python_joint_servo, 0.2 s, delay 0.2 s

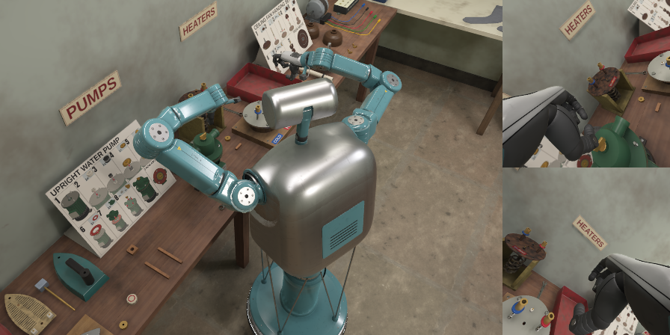R joints 94 72 -55 128 62 -67 46, 540 -268 334, 42 9 -90, 89 19 43, 32, tips 16 14 109, 16 80 109, 6 43 75. L joints 148 37 -112 122 85 -71 84, 491 122 306, 5 -1 -100, -100 2 -5, 5, tips 18 -32 106, 18 -62 108, 7 -43 74. Torso joints 214. Base. Camera -568 670 1347, 55 -39 -74, -58 -81 0
right.servo_j([1.633, 1.256, -0.954, 2.232, 1.075, -1.177, 0.804])
right.gripper.move(0.032)
right.move_thumb(0.016, 0.014, 0.109)
right.move_index(0.016, 0.080, 0.109)
right.move_middle(0.006, 0.043, 0.075)
left.servo_j([2.592, 0.644, -1.956, 2.130, 1.477, -1.238, 1.473])
left.gripper.move(0.005)
left.move_thumb(0.018, -0.032, 0.106)
left.move_index(0.018, -0.062, 0.108)
left.move_middle(0.007, -0.043, 0.074)
torso.move(0.214)
base.move(0.000, 0.000, 0.000)

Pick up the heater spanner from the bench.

right.servo_j([1.633, 1.257, -0.954, 2.231, 1.076, -1.176, 0.804])
right.gripper.move(0.033)
right.move_thumb(0.015, 0.014, 0.109)
right.move_index(0.015, 0.080, 0.109)
right.move_middle(0.007, 0.043, 0.074)
left.servo_j([2.596, 0.625, -1.957, 2.130, 1.473, -1.258, 1.509])
left.move_index(0.018, -0.062, 0.109)
base.move(0.000, 0.000, -0.001)
